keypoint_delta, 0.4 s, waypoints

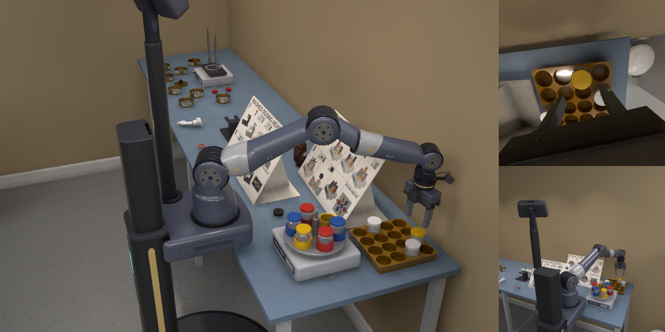R 520 988 1392, -2 100 0, 48 1 -87, 64. Base. Camera 1111, -1 49 87, 100 2 0

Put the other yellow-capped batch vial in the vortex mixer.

R512521502504500501503499501 B501501500
